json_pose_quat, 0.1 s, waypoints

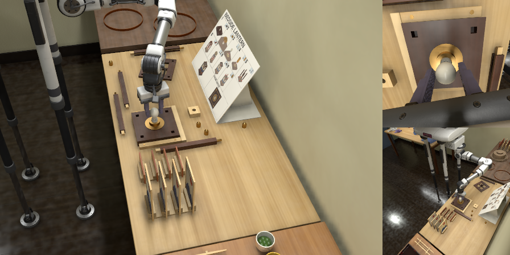R 486 -367 92, 0 -1 -100, -99 -16 0, 43. Base. Camera 298 -1649 1275, 18 69 -70, 97 -23 2
{"arm": {"position": [0.486, -0.367, 0.092], "rotation": [0.004, 0.762, -0.647, 0.002], "gripper": 0.043}, "base": [0.000, 0.000, 0.000]}

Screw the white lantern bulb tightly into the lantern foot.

{"arm": {"position": [0.485, -0.367, 0.091], "rotation": [0.005, 0.936, -0.351, -0.001]}, "base": [0.000, 0.001, 0.000]}
